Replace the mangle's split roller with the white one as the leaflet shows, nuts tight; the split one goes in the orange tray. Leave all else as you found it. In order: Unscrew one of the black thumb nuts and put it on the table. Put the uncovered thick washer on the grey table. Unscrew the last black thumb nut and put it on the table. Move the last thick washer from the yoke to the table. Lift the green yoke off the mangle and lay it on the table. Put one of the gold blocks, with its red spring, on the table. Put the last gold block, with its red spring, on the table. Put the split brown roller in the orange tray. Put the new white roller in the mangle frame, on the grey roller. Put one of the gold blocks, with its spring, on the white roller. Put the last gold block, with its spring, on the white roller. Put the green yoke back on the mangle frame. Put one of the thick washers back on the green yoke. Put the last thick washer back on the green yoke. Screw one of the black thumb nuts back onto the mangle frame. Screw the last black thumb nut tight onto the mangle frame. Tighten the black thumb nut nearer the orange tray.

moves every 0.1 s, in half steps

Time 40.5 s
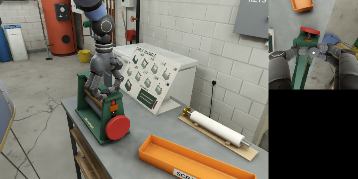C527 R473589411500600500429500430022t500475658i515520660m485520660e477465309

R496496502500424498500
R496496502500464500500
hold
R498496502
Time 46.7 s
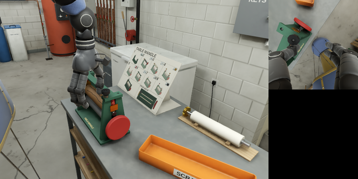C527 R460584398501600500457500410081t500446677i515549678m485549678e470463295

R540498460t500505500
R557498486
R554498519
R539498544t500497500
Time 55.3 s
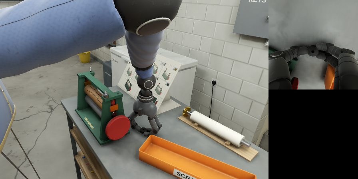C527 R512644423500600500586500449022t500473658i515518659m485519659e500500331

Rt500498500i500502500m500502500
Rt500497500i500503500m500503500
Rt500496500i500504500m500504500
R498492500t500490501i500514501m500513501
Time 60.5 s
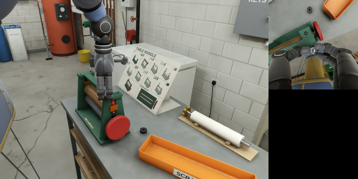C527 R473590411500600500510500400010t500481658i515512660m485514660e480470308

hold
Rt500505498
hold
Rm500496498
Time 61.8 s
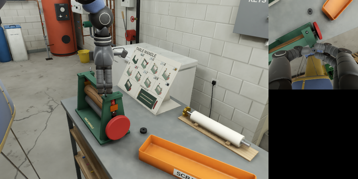C527 R473583411500600500510500400008t500482658i515513661m485514660e478467306

R513452509500506500500e483480492
R544460522500514500500e493486509
R578480536500522500500e509502527
R608498549500530500500e525516546
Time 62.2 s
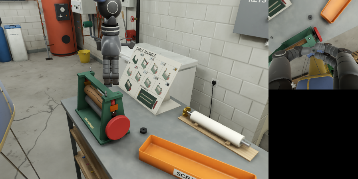C527 R482575415500600500500500400008t500482658i515513661m485514660e476464309

R622514556500536500500i500494496e532524559
R624530558500540498500t500505498i500493496m500495497
R620544554500542496500t500506498m500494497
R611562549500542496500
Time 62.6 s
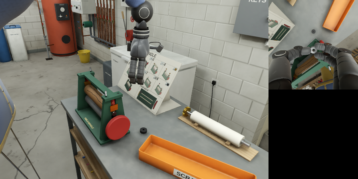C527 R508581426499600500473499404008t500482658i515512661m485514660e484471322

R601580546500542496500e547564564
R589600541502544496500e546572560
R574614535502544496500
R557624526502544496500
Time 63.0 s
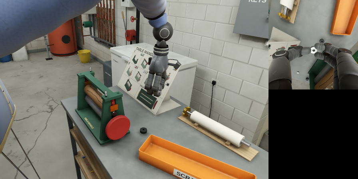C527 R527601434499600500445499417008t500482658i515512661m485514660e493485335

R542634522500542496500
R527638513500538498500e541600528
R515636509502534498500e534594521
R507618505502528496500
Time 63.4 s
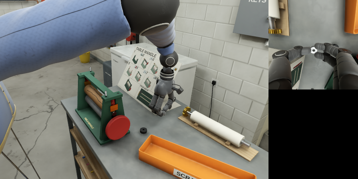C527 R535629437499600499424499435008t500482658i515512661m485514660e501504341

R500592504502518496500
R496560502502508498500
R496534500
R496514500t500505498m500495497
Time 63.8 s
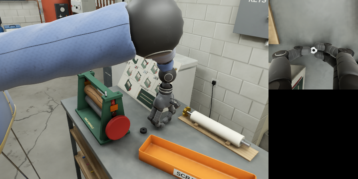C527 R535644438500600500419500441008t500482659i515512660m485514660e504514343

Rt500504499i500494497m500496498
R498504502t500505498
Ri500493496m500495497
Rt500504498i500495497m500496498
R498500502t500501499i500498499m500499499
R498496502t500499500i500501500m500501500
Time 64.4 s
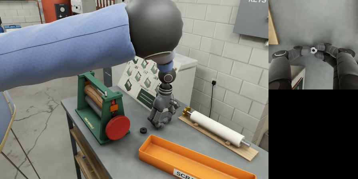C527 R536644438500600500419500441009t500482658i515513660m485514659e504514343

Rt500498500i500502500m500502500
R496490500t500496500i500504500m500503500
R494464501t500495500i500505500m500505500
R494428501t500488501i500514500m500512500
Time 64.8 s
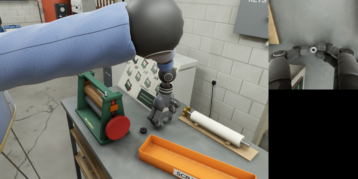C527 R536641438500600500419500441016t500478659i515516660m485517659e504512342

R486392503500502500500t500489500i500515500m500513501e481436492
R476370502e475424490
R460362504
R442368504t500499500
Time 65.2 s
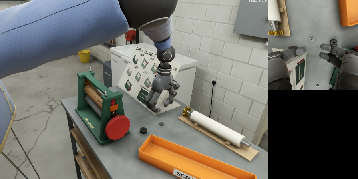C527 R531617438500600501419501442040t500467658i515530660m485530660e499497338

R422378506498502500500m500501500
R404392508
R384412510e473446493
R372428511e472444497
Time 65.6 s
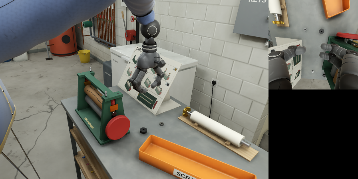C527 R513594439501600501418502443041t500467659i515531660m485530660e493484334

R362444512e462430506
R359458512498502504500e465440510
R354472511e477464512
R356484508e489484515
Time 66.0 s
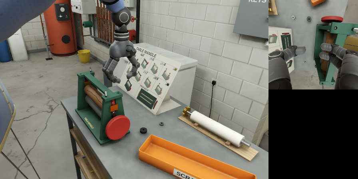C527 R484585442501600500417501444041t500467659i515531660m485531660e486471336

R366496509e496492522
R380508510e499500528
R418528508
R456546504500502502500
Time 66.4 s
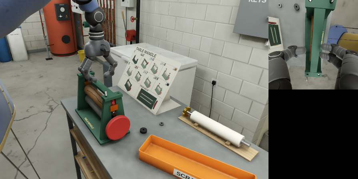C527 R461587443501600500417501444041t500467659i515531660m485531660e485470341

R482544502
R492532501
R494514503
R496504502
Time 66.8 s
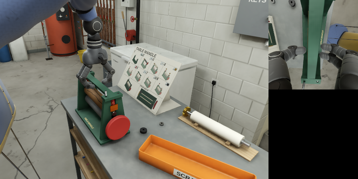C527 R459594443500600500417500444041t500467659i515531660m485531660e487474344

hold
hold
Rt500506500i500495500m500495500
hold
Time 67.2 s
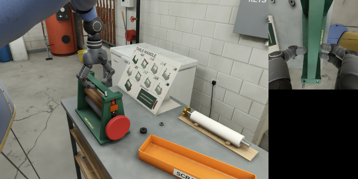C527 R459594443500600500417501444039t500468659i515530660m485530660e488475344

Ri500495500m500495500
Rt500503500i500495500m500495500
Ri500495500m500495500
Rt500498500i500499500m500499500
Rt500505497i500494497m500494497
Rt500513493i500489494m500488494
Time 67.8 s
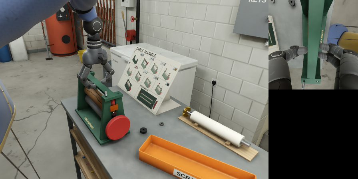C527 R459594443500600500417501444029t500473658i515524661m485524661e488475344

Rt500518490i500484492m500484492
hold
Rt500518491i500483493m500483492
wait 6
R496494500
hold
hold
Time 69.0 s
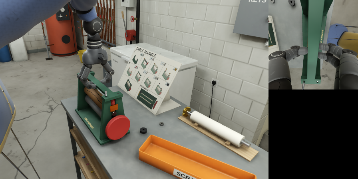C527 R459594443500600500417500444025t500475658i515523660m485523660e488475344

hold
R498484502
R498470502
R496442502
R496418502e472454479
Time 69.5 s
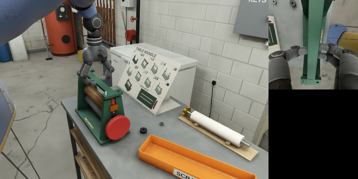C527 R459589443500600501417500444025t500475658i515523660m485523660e486472342

R500408504
R507410509
R531440525498500500500
R559476544e487484529
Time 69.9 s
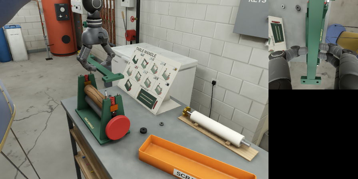C527 R462573445500600501417501444025t500475658i515523660m485523660e480464340

R585516562e497500551
R598540571e512522561
R589570563e529548563
R576594553e536562559
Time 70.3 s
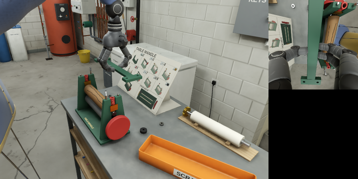C527 R481582458499600499417499444025t500475658i515523660m485523660e482468352

R558614540e542574554
R543624532e541580548
R528630523e540584540
R518636518e538588536
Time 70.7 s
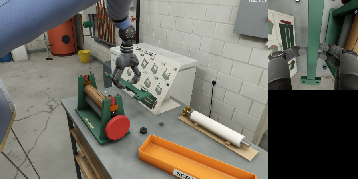C527 R492609465499600499417499444025t500475658i515523660m485523660e490483363

R511634511e535590533
R505630508e533588529
R500612502e526578523
R498584500i500483491e518560518
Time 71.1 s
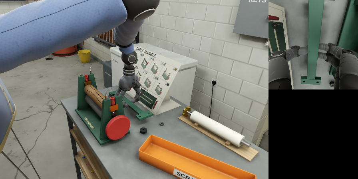C527 R494636467500600499417499444025t500475658i515523660m485523660e497501370

R496552500e513542507
R494528501e507526507
Re504514502
R496500500
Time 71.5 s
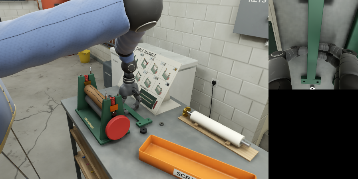C527 R494644467500600500417500444025t500475658i515522660m485522660e498506372

hold
hold
Rt500510496i500491497m500491497
R496498500t500500501i500499500m500499500
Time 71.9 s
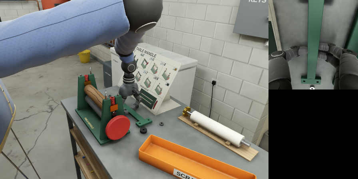C527 R494644467500600500417500444025t500475658i515522660m485522660e498506371

Rt500499500i500501500m500501500
R496498500t500498500i500503500m500503500
Rt500497499i500504499m500504499
R498494502500498500500t500494500i500507500m500507500
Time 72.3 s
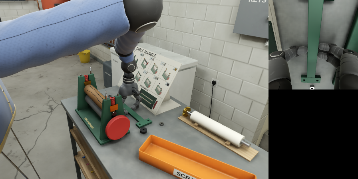C527 R494644467500600500417500444031t500471659i515525660m485525660e498506371

R498466500500492500500t500494500i500507500
R498430498500482500500t500497500i500504500e485450487
R495392494500454500500e472416481
R493368491500426500500t500501500e459394476
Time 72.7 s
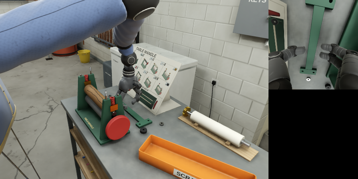C527 R494632466500600500428500431042t500466658i515531660m485531660e495496369

R490362479500410500500e454388466
R489366469500404500500e449390457
R485372451498398500500e446392443
R482384438498400500500e443402433
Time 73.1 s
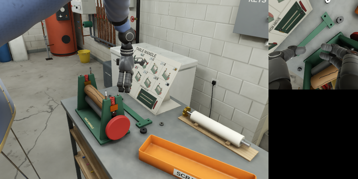C527 R492607461501600501478501402041t500467658i515531660m485531660e484471359

R474396418498402502500e443410413
R468410401498408502500e446422399
R464430381498430502500e454440382
R461452373498460502500e463462377
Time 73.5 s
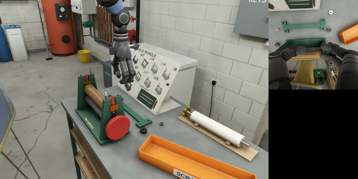C527 R486585439501600501549500413041t500467658i515531660m485531660e472454337

R462476379498482502500e474482382
R465496393e482498397
R474532424e504516437
R486562457e526532477
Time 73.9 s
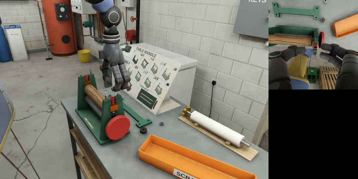C527 R479584417501600501556501417041t500467658i515531660m485531660e468452316

R492584483e541542508
R496586496e544546520
R496566500e536538516
R496540500e523524508
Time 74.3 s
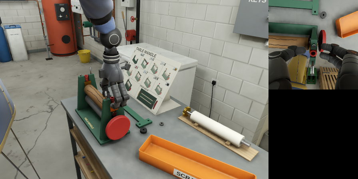C527 R479601415500600500556500417041t500467658i515531660m485531660e476460319

R494518499
hold
hold
hold
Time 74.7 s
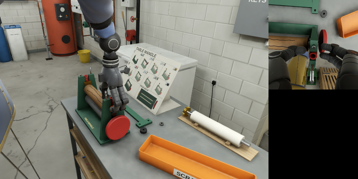C527 R478604414500600500556500417041t500467658i515531660m485531660e477461320

hold
hold
Rt500506500i500495500m500495500
hold
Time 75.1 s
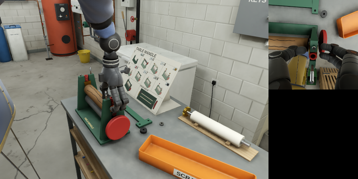C527 R478604414500600500556500417036t500470658i515529660m485529660e477461320

Rm500495500
Rt500503500i500495500m500495500
Ri500495500m500495500
Rt500502500m500495500
